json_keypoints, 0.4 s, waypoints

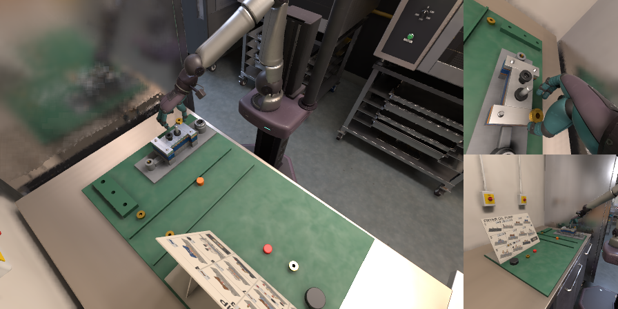R 462 -156 116, 0 0 -100, 94 -35 0, 55, tips 15 9 124, 24 79 126, 6 79 125, -10 40 64, -21 39 59. Base. Camera 849 449 817, -47 -38 -79, -65 76 2
{"arm": {"points": [461.5, -155.4, 236.5, 426.5, -142.5, 116.4, 497.1, -168.8, 116.6], "thumb": [14.7, 8.6, 124.4], "index": [24.3, 79.0, 125.6], "middle": [6.4, 79.0, 125.1], "ring": [-10.0, 40.1, 64.4], "little": [-21.3, 39.0, 58.6]}, "base": [0.0, 0.0, 0.000]}

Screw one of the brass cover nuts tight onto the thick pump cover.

{"arm": {"points": [486.3, -155.2, 236.3, 455.8, -143.9, 116.2, 518.0, -167.0, 116.5], "thumb": [15.1, 18.9, 124.2], "index": [24.3, 79.2, 125.6], "middle": [6.3, 79.1, 125.0], "ring": [-9.9, 40.5, 65.9], "little": [-21.4, 38.8, 60.0]}, "base": [-0.1, 0.1, 0.000]}
